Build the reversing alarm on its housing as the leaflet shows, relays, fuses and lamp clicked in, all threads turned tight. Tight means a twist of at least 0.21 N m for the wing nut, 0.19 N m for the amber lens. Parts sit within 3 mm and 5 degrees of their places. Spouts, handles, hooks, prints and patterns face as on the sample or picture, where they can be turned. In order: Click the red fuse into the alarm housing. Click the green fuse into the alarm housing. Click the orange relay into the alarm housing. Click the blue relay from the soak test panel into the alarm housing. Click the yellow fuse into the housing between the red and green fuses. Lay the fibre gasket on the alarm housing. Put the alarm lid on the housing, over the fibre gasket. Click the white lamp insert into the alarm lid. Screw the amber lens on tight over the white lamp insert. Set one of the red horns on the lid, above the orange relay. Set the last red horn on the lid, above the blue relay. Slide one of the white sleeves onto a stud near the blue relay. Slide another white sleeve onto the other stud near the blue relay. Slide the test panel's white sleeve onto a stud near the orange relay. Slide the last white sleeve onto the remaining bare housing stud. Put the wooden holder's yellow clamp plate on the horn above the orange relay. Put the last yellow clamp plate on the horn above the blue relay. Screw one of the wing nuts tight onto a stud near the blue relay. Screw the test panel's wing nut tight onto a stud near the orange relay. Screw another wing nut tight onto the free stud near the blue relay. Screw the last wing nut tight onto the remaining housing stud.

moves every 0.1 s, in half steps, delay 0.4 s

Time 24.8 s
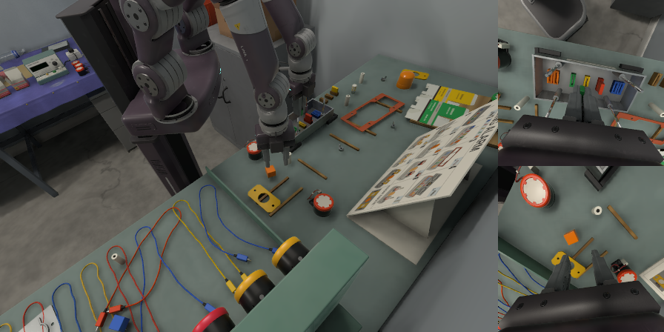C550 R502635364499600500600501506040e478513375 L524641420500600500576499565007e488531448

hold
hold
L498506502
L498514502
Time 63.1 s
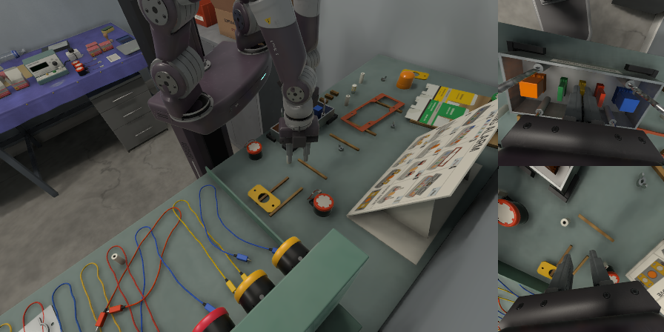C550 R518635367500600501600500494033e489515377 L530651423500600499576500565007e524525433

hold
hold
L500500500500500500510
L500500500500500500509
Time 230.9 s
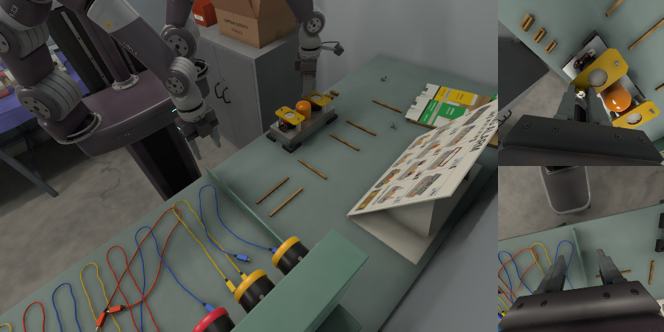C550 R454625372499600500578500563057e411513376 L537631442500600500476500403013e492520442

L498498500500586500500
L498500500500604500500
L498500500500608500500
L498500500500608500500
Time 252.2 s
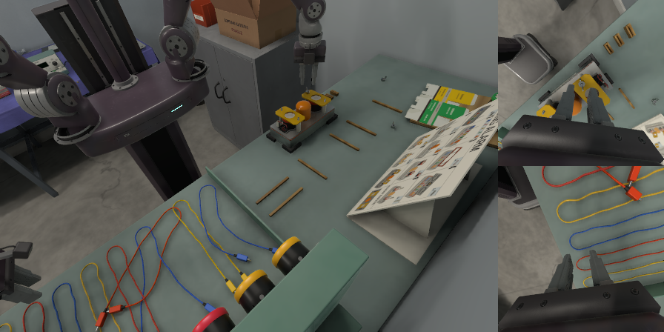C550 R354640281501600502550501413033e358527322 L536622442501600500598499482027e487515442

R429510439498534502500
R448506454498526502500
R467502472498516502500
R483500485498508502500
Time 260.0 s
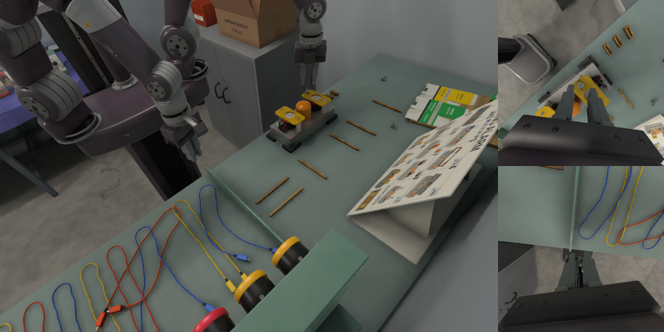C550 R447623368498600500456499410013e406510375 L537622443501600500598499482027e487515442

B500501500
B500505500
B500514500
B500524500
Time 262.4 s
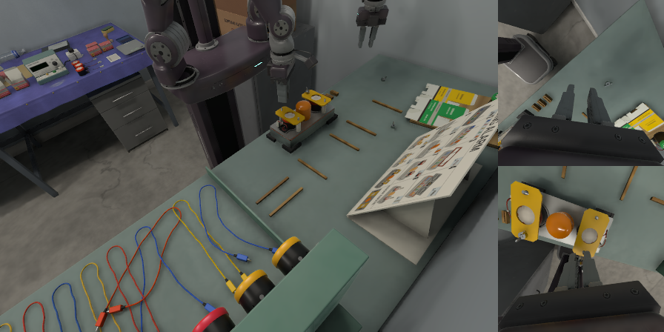C550 R513623423499600500464500407013e470510427 L600622497500600500598500483027e550515495

hold
hold
hold
hold
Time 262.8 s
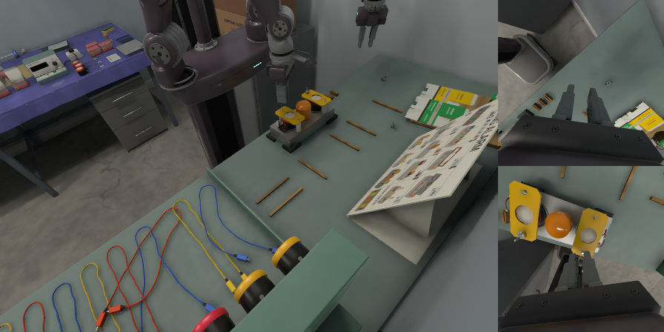C550 R512623422499600501464500407013e470511428 L600622496501600500598499483027e550515495

hold
R496488496
R494480492
R492494494500502500500
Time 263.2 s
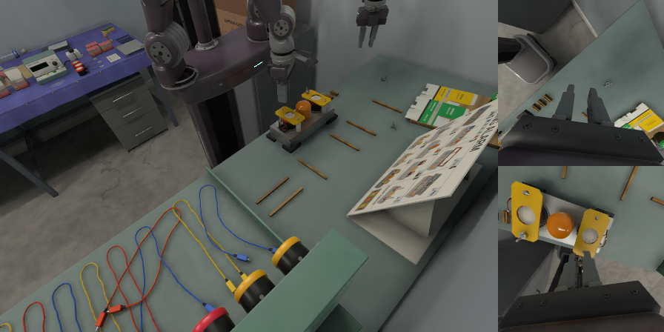C550 R513623422499600500464500407013e470511427 L600622496501600500598499483027e550515495

R494512498
R496512500
R498504500
hold
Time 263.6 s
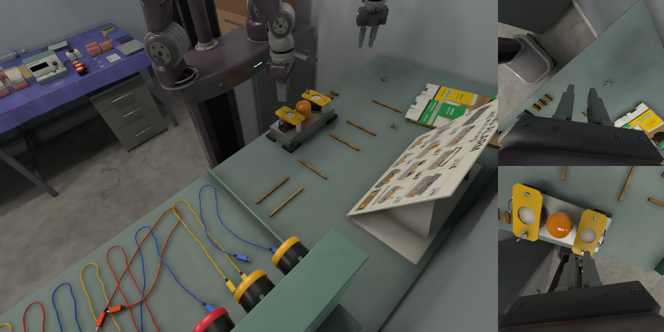C550 R512621421499600501463500407013e469509427 L600622496501600500598499483027e550515495

hold
hold
hold
R496498498
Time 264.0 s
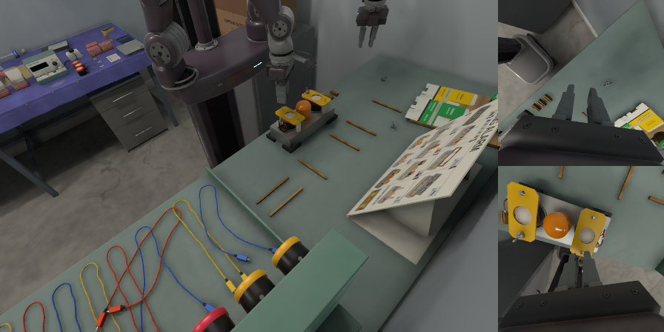C550 R512623421499600500463500407013e470510427 L600622496501600500598499483027e550515495

hold
hold
R496500500
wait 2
R498510500
R498522500
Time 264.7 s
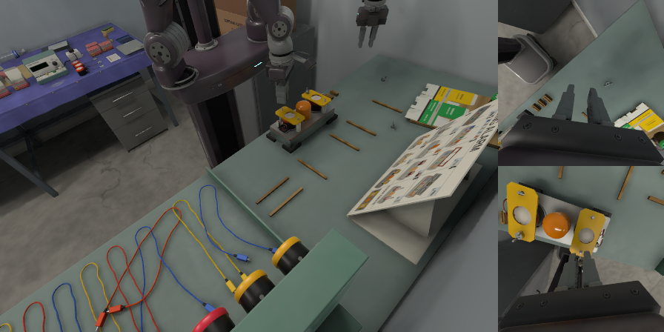C550 R512623421499600500463500407013e470510427 L600622496501600500598499483027e550515495

R500526500
R500524500500498500500
R498518500
R496512502
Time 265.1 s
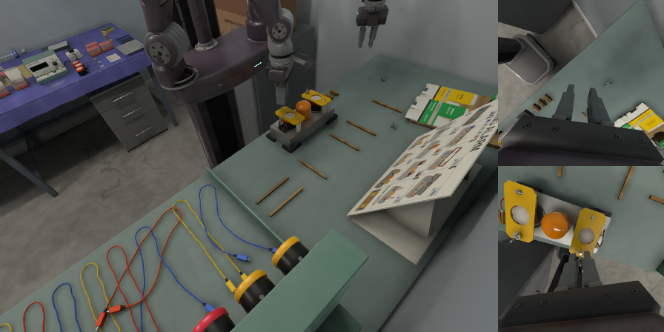C550 R512626421499600500463500407013e471512427 L600622496501600500598499483027e550515495

R496508500
R498508500
hold
hold
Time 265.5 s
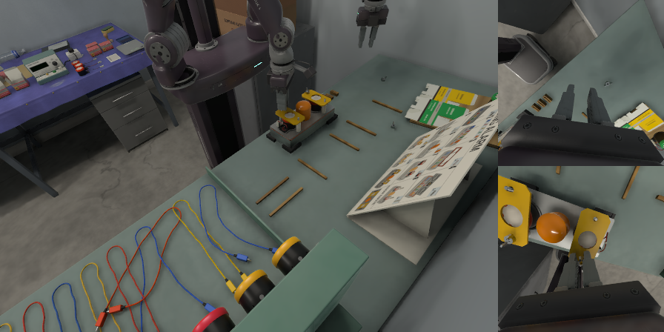C550 R512630421498600500464500407013e474514426 L600622496501600500598499483027e550515495

hold
hold
R498496500500500500513
hold
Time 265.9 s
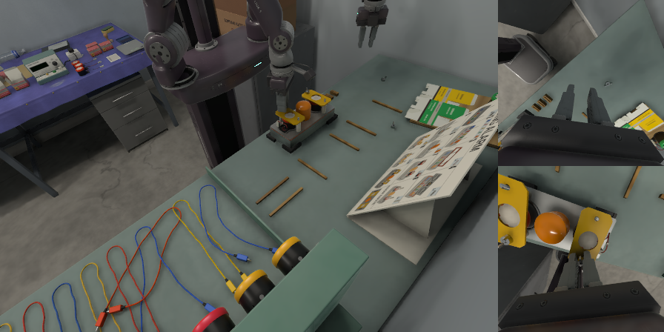C550 R512632421499600500464500407013e475515426 L600622496501600500598499483027e550515495

hold
hold
R496500500
R492502502500500498500
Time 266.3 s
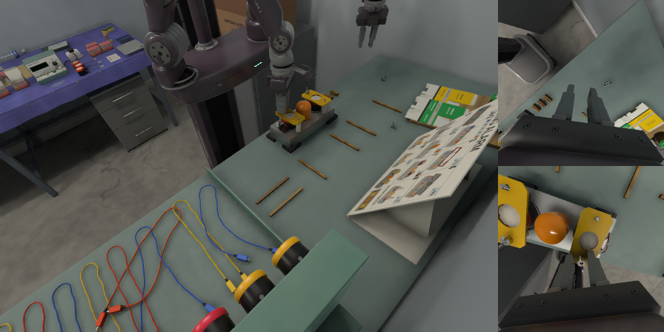C550 R512631421498600500463500407026e475515426 L600622496501600500598499483027e550515495

R488502505
R490500502
hold
R496500500
R496500500500500500474
hold
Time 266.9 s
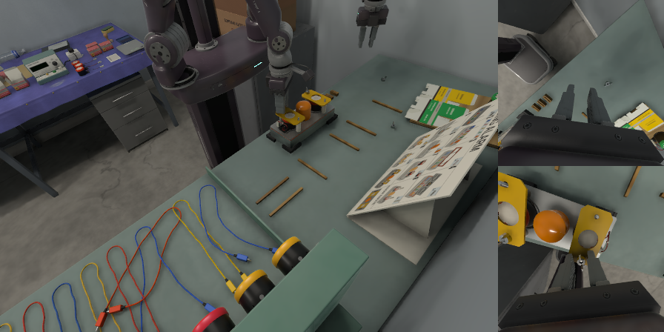C550 R511632422499600500463500407026e474515426 L600622496501600500598499483027e550515495

hold
hold
R498498500500508500500
R498498500500546500500
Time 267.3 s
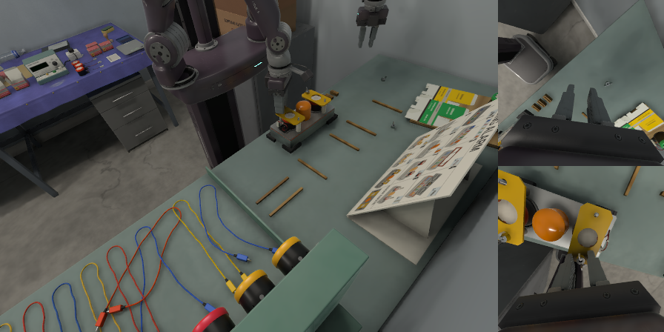C550 R510632422499600500463500407014e474515426 L600622496501600500598499483027e550515495

R498496500500586500500
R498496500498606500500
R498496500498608500500
R496496500500608500500
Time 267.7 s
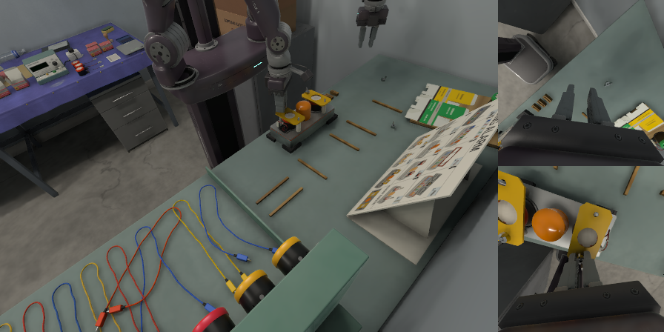C550 R510632422499600500457500410013e475515426 L600622496501600500598499483027e550515495

R496496500500608500500
R496496500500608500500
R496496500500608500500
R496496500500608500500
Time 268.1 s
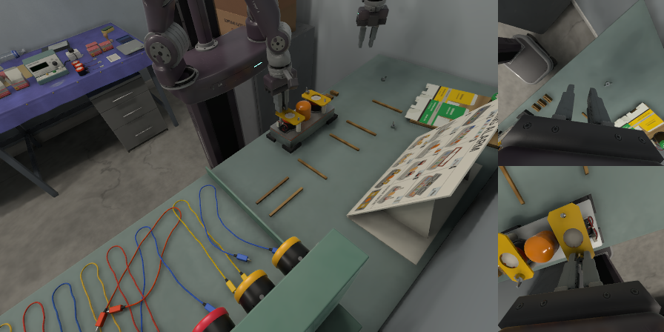C550 R510632422499600500406499467013e474515427 L600622496501600500598499483027e550515495

R496496500500610500500
R496496500500608500500
R496496500500608500500
R496496500500608500500
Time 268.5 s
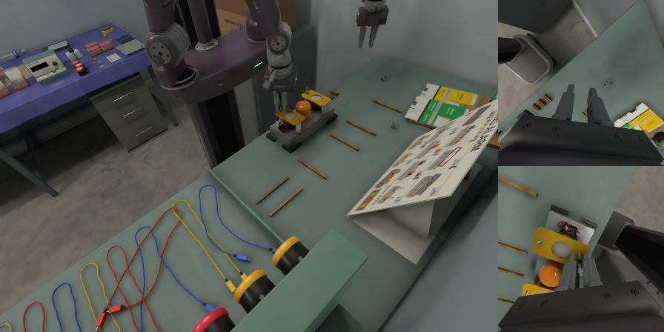C550 R511632422499600500412499547013e475515427 L600622496501600500598499483027e550515495

R496496502500608500500
R496496502500608500500
R496496502502608500500
R496496502500608500500
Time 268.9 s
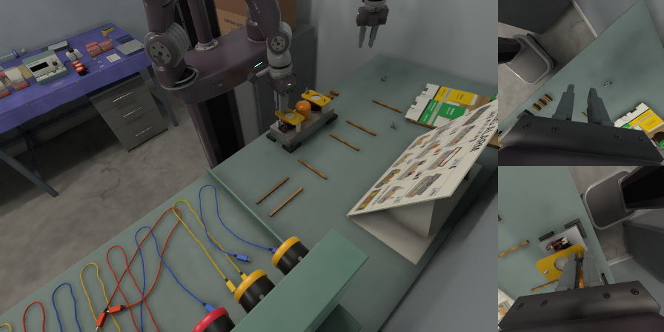C550 R511632422499600500475500597013e475515427 L600622496501600500598499483027e550515495

R496496502500608500500
R496496502502608500500
R496496504500608500500
R496496504500610500500
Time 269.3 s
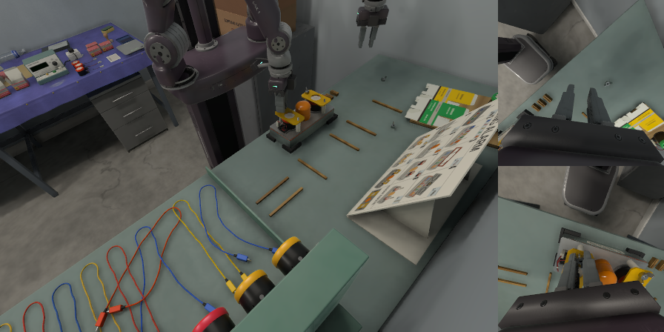C550 R511632421499600500554500584013e475515427 L600622496501600500598499483027e550515495

R498496504502608500500
R498496504500608500500
R498496504500608500500
R498496502500610500500
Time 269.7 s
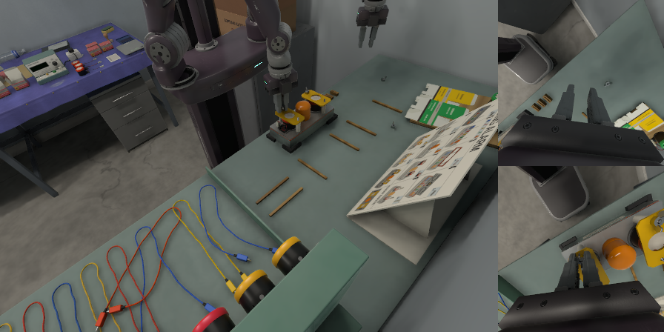C550 R510632421499600500599501517013e475515427 L600622496501600500598499483027e550515495

R498496502500608498500
R498496502500608498500
R498496502500602500500
R498496502500564500500
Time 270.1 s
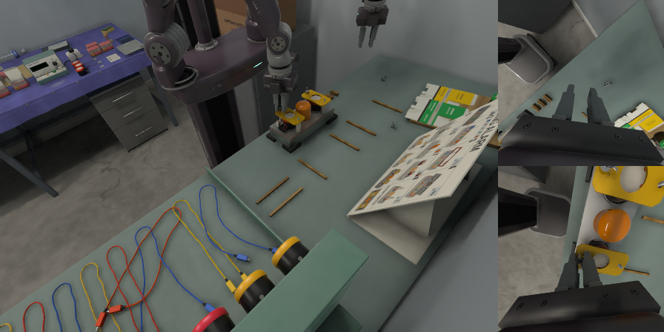C550 R510632422499600500579501439013e475515426 L600622496501600500598499483027e550515495

R500496500500522498500
hold
hold
hold
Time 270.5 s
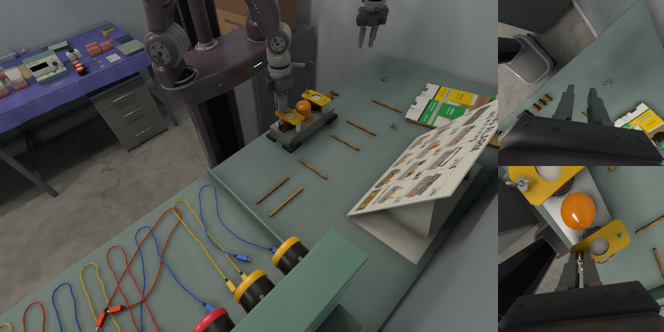C550 R510632422499600500515500401013e475515427 L600622496501600500598499483027e550515495

R500496500500500500525
hold
hold
hold
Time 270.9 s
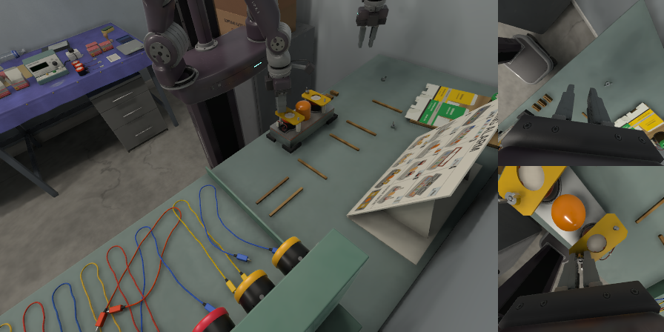C550 R510632422499600500511500401013e475515426 L600622496501600500598499483027e550515495

R496498500500492498500
R496498500500454498500
R496498500500414500500
R496498500500396500500
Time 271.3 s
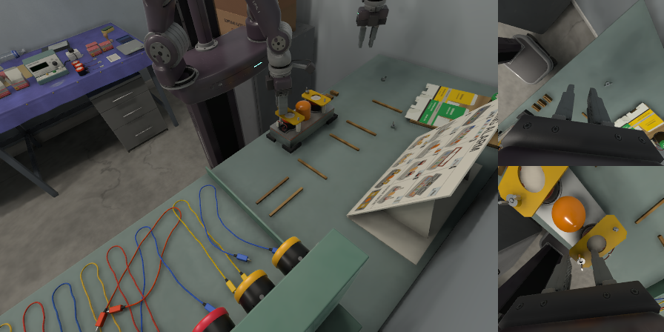C550 R511632422499600500511500401038e475515426 L600622496501600500598499483027e550515495

R498498500500392500500
R498498500500392500500
R498498500500392500500
R496498500500390500500
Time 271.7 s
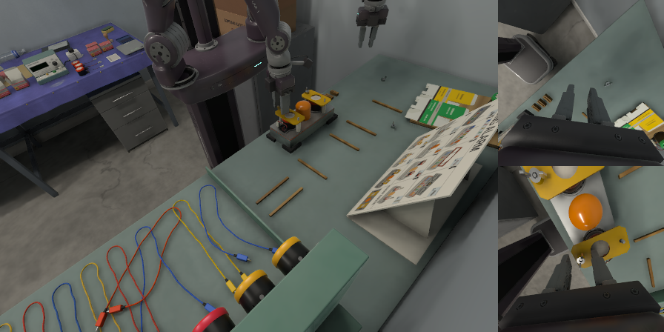C550 R510632422499600500561501421038e474515426 L600622496501600500598499483027e550515495

R496498500500390500500
R498500500500392500500
R498500500500394500500
R498498500500392500500
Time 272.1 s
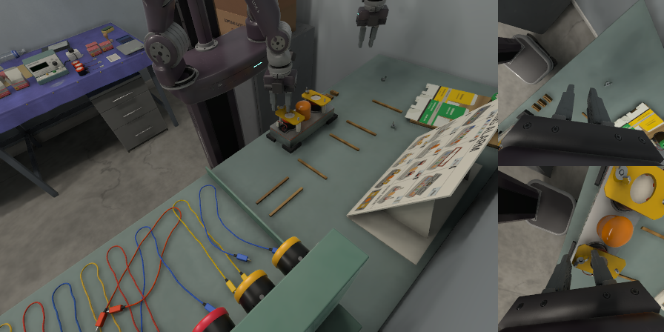C550 R510632422499600500600501492038e474515426 L600622496501600500598499483027e550515495

R496498500500392500500
R496498500500392500500
R498498500500392500500
R498498500500394500500
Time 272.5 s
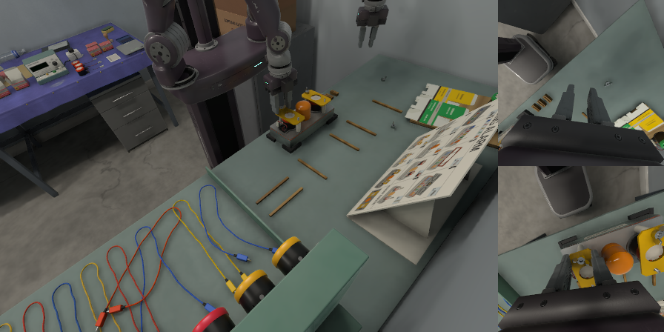C550 R510632422499600500573501568038e475515426 L600622496501600500598499483027e550515495

R498500500500392500500
R496498500500392500500
R496498500500392500500
R498498500500392500500
